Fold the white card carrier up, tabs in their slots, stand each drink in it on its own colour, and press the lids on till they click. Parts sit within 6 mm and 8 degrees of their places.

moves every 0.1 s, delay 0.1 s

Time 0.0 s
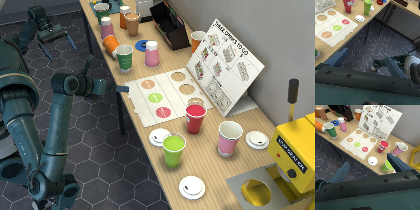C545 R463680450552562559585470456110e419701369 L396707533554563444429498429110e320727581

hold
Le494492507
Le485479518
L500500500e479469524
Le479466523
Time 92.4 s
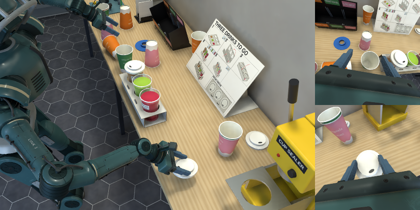C545 R526744421577563511515500401061e430688365 L449710592576564512516500401084e336671608

R473477545500494500500
R473478546500494500500
R472479547501494500500
R472481547501495501500e512496512
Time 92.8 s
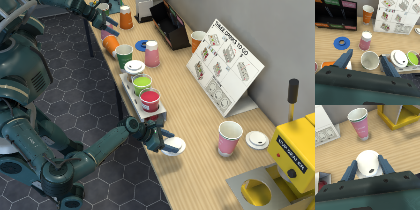C545 R514734439576563518523500403061e433687366 L449709592576564512516500401084e336671608

R472483547500495501500e515497516
R472484547500495500500e516496517
R471485547500494500500
R471486548500494500500
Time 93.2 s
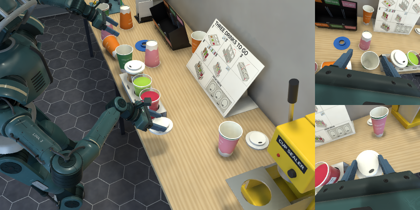C545 R502727459574563523530500405061e439686374 L449710592576564512516500401084e336671608

R471487548500495500500
R471488548500495500500e520499532
R471489548500495500500e520496535
R470491548500494500500e518498539
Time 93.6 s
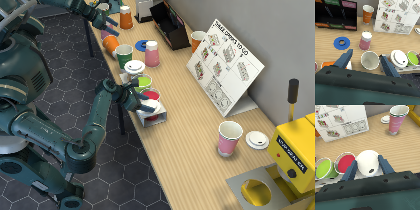C545 R490722478572563529537500407061e447685387 L449710592576564512516500401084e336671608

R470492549500494501500e517498542
R470494549500494501500
R469497550500495500500
R470501548501495500500
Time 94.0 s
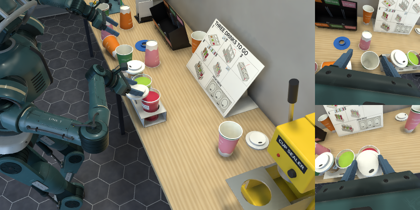C545 R477720499570563534544500410061e454685406 L449710592576564512516500401084e336671608

R471506546501495500500
R476508538500495500500e502504538
R483508528500496500500
R491505515
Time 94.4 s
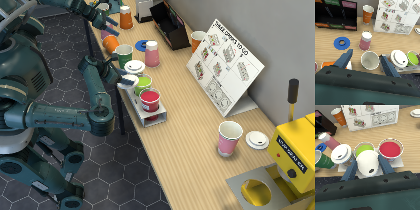C545 R467722513567563538550500413061e455688419 L449709592576564512516500401084e336671608

hold
R500500500
hold
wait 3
R514502506
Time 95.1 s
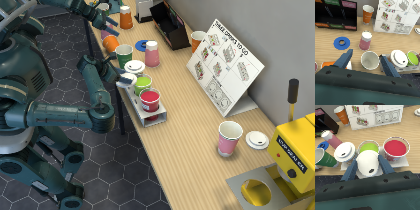C545 R466723516567563540551500414061e455688423 L449710592576564512516500401084e336671608

R528505513
R536506517
R536507518
R528510513
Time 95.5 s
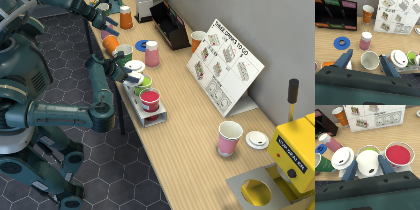C545 R477725521567563539550500414061e454689426 L449710592576564512516500401084e336671608

R517514508
R507511503
R502504501500500500515
hold
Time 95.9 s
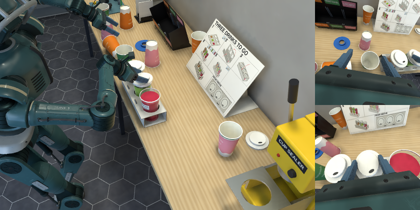C545 R483728524567563539551500414061e454691427 L449709592576564512516500401084e336671608

hold
hold
hold
R500505500
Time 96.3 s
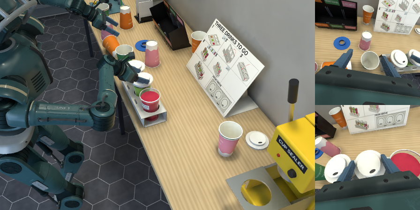C545 R483729524567563540551500414076e454691427 L449710592576564512516500401084e336671608

R500509500
R500511500e499503501
R500512500e499503502
R500512499e500502499
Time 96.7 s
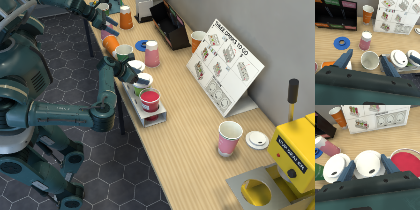C545 R483730525568562540551500414076e454692428 L449709592576564512516500401084e336670608

hold
hold
hold
hold
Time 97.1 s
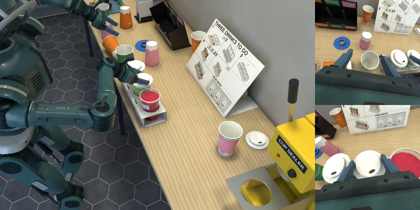C545 R483730525568561540551500414076e454691427 L449709592576564512516500401084e336671608

R500501499499500503503
R500490499499500503504
R497477498
R491466496
R484463492
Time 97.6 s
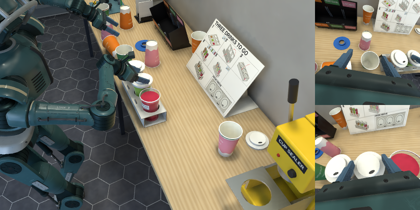C545 R482724524567563540551500414080e455687427 L449710592576564512516500401084e336671608

R482464490
R484471491
R489480493
R494490496
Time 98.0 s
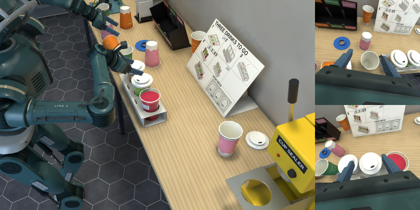C545 R476711520567563540551500414080e455681424 L449709592576564512516500401084e336671607

R498496499
R500500500
hold
hold
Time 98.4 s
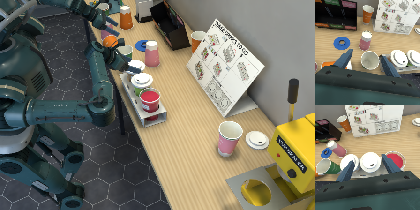C545 R475709519567563539551500414080e455681424 L449709592576564512516500401084e336671607

hold
B500499502
B501496509
B501491518
B502486529
B503481538
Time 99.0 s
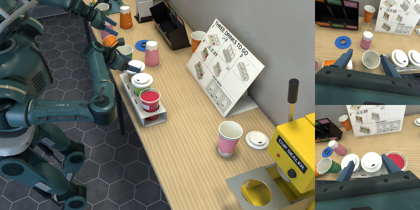C545 R474709521566563541553500415080e457681425 L447710593575564514518500402084e334671605

B504477547
B505473555
B506470562
B507467568
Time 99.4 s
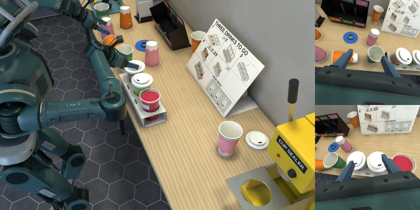C545 R470709528559563550565500424080e469681432 L432709595572564525533500406084e316671588

B507464574
B507463576
B507462579
B508462580
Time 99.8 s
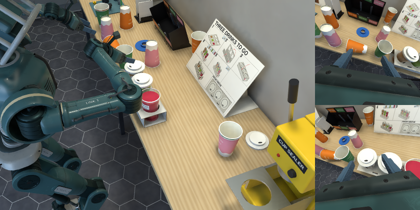C545 R462709537547563562580500440080e482681443 L410709594565564540553500415084e298671562

B508462580
B508462578
B507464574
B507465571
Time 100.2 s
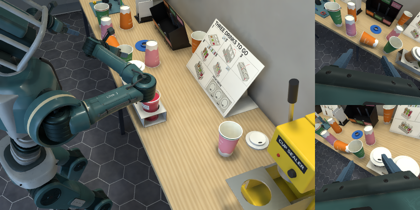C545 R451709544531563571591500459080e492681458 L388709588555564554570500429084e286671532

B506468565
B506471559
B505476551
B504480543
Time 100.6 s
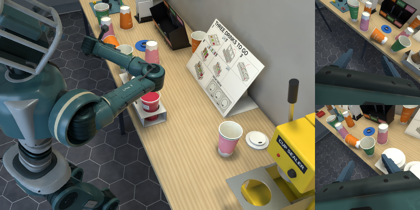C545 R442709548518563575597500477080e498681470 L372709580544564563582500443084e282671507

B502484534
B501488524
B501493514
hold
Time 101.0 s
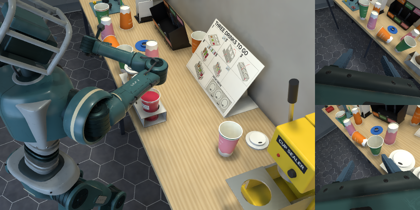C545 R437709550511563577599500486080e499681476 L365709575538564567587500451084e282671496

hold
hold
hold
hold
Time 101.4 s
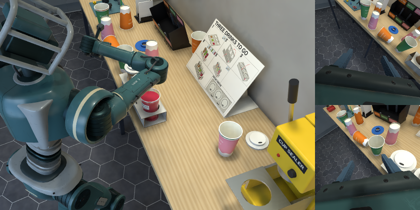C545 R437709550511563577599500486080e499681476 L364710575538564567587500451084e282671496

hold
R515504493500505500500
R532507485500511501500
R545510478500516501500
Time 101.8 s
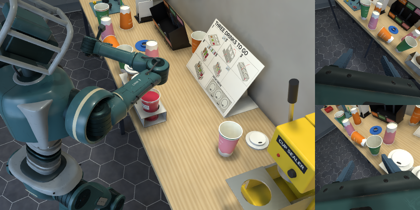C545 R443711547516563576598500479080e503682473 L364710575538564567587500451084e282671496

R551511475499518501500
R554512474499519501500
R555512474499520501500e524504474
R556512473499520501500e522503473
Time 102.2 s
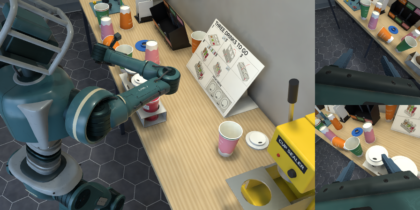C545 R462715538531564570591502458080e510685466 L364710575538564567587500451084e282671496

R555511473499520501500e521503472
R554511473499519500500
R555511474499519500500
R554511474500519501500
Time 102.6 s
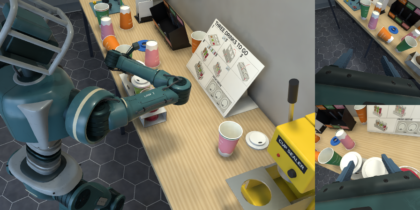C545 R488720526551565556573502432080e521687451 L364710575538564567587500451084e282671496

R554511473500520501500
R554511473499520501500
R554510473499519501503e511499470
R553510473499519501500e511498469
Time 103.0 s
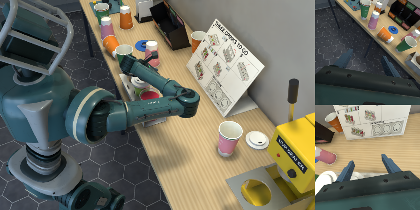C545 R507724517562566542554503416082e526688441 L364709575538564567587500451084e282671496

R553510473500519500500e508499472
R552511473500519501500e506500474
R553512472499519501500
R553512472499519501500
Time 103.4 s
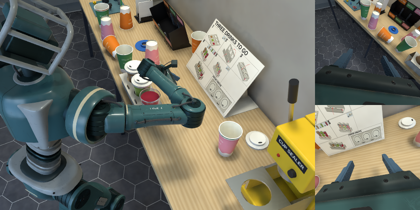C545 R532729504570568521526503403083e530688426 L364710575538564567587500451084e282671496

R551511473499519501500
R551511473500519501500
R551512472500519501500
R551512472500519501500
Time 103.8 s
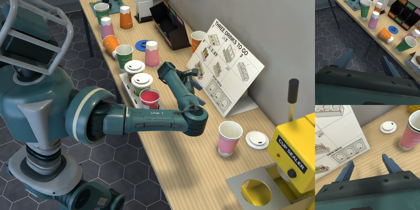C545 R554734493572569501498503400083e531689419 L364710575538564567587500451084e282671496

R550512472499519501500e501498495
R549513472499519501500
R549512472500519500500
R548514472500519500500
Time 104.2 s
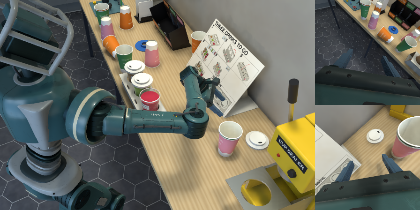C545 R575740481569570480471502404083e531689418 L364710575538564567587500451084e282671496

R548514472500519501500
R547515472499519501500
R545515474499518501500
R537513478500514501500
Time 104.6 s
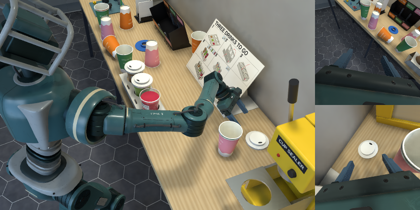C545 R593745471561570463448500414083e530691422 L364709575538564567587500451084e282671496

R526510484500510500500
R514505491500506500500
hold
hold
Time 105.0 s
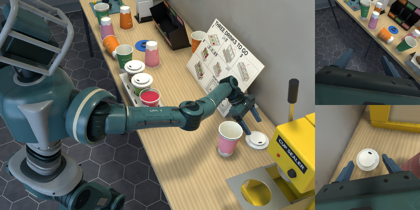C545 R603748465555571455437500422083e528693430 L364710575538564567587500451084e282671496

hold
hold
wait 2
R506508497
R513517494
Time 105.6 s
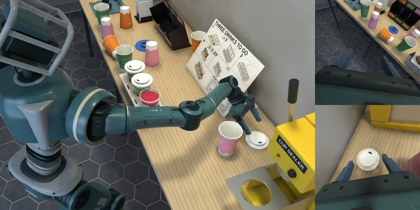C545 R603748465555571456437500422083e528693431 L364710575538564567587500451084e282671496

R517522492
R516522492500500500497
R512520493
R507517496500500499497
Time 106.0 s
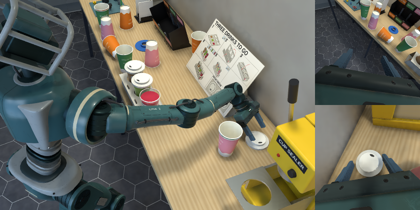C545 R609757462555571456437500422080e524698439 L364710575538564567587500451084e282671496

R504515498e486509526
R502512499e482507531
R500508499e487504523
hold
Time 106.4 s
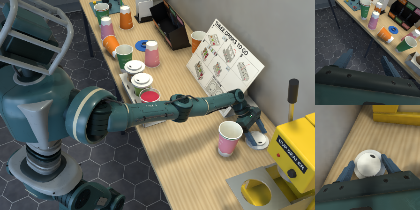C545 R611763461555571456437500422078e518701450 L364710575537564567587500451084e282671496

hold
hold
R500501500500500500480
hold
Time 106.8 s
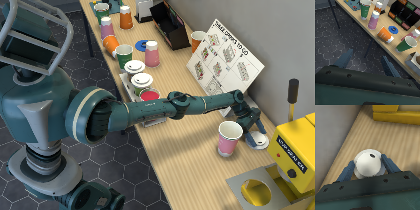C545 R611762461555570456437500422077e518701450 L364710575538564567587500451084e282671496

hold
hold
hold
hold
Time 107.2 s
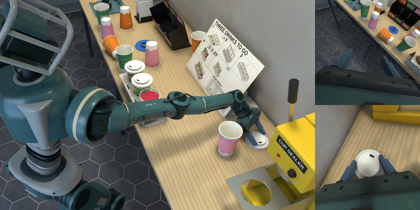C545 R611762461556570455437500422065e518701450 L364710575538564567587500451084e282671496

hold
hold
hold
R501497502e509498481
R499490502501499500500e520497463
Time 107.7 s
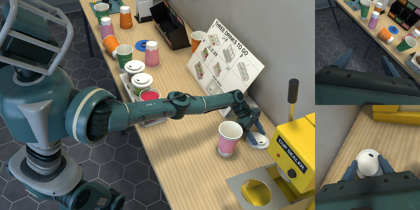C545 R611762461555570455437500422061e519701448 L364710575538564567587500451084e282671496

R498486500e518495464
R498484501501499500500e511494476
R496486502
R490482507500497500500
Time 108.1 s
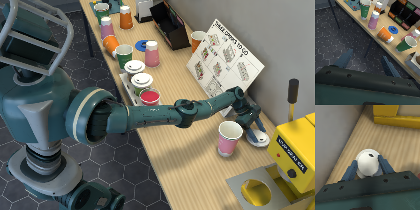C545 R610757462556571457439500421061e525699436 L364709575538564567587500451084e282671496

R481478512500494500500
R474476515500492500500
R467475518500490500500
R461475521500489500500
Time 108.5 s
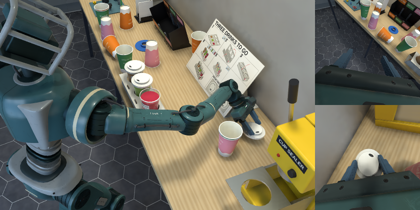C545 R601748467560571462446500416061e529695423 L364709575538564567587500451084e282671496

R456476522500489500500
R454478522499489501500
R452480522499489501500
R452481521500489500500
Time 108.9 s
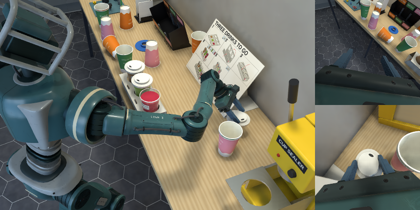C545 R583739475565571472460500408061e530692417 L364710575538564567587500451084e282671496

R451483520500488500500
R450484519500488501500
R449485519500489501500e501494505
R448486519500489500500e501489512
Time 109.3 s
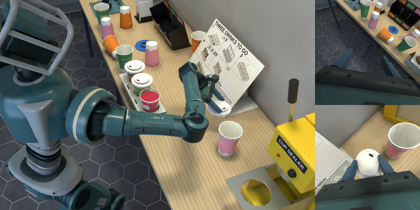C545 R562731483569571484477500403061e530691417 L364710575538564567587500451084e282671496

R447488518499488500500e501485515
R447490517499488501500e501480517
R446491515500489501500e500479520
R446491514500489501500e498475525
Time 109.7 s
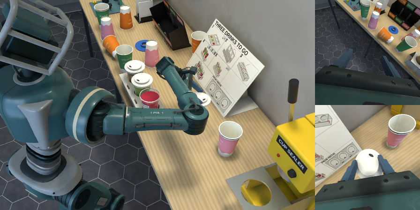C545 R541726490571570495493500400061e531683424 L364709575537564567587500451084e282671496

R445492513500488501500e496475528
R444493513500488500500e493473531
R444495510500488500500e489471535
R444497508500489501500e486470536
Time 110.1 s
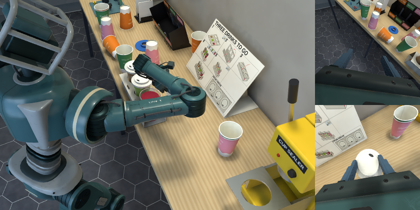C545 R518723494571570507510500400061e528672436 L364710575537564567587500451084e282672496

R443498505500489501500e481468539
R443501502499489501500e477469540
R445502499499488501500e471467539
R447504497500489500500e465468540
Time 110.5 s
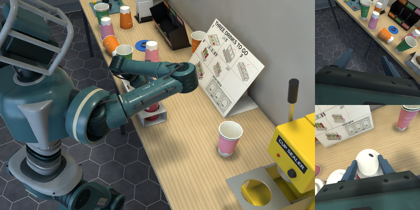C545 R495723496568571518526500403061e519659452 L364709575537564567587500451084e282671496

R456505495500491500500e467473533
R468505495500493501500e473481523
R483503497e485488511
R494501499e495497504
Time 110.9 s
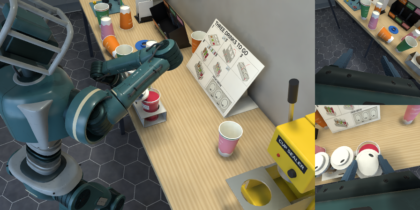C545 R478724493566570527538500407061e507650463 L364709575538564567587500451084e282671496

hold
hold
hold
R500500500
hold
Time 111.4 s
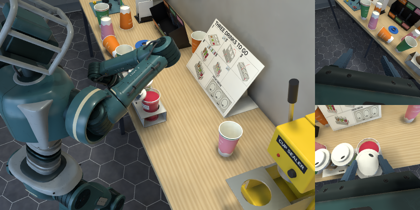C545 R478724493565571527538500407061e507651463 L364710575538564567587500451084e282671496

hold
R512501504
R526502508
R535503511
R535504511
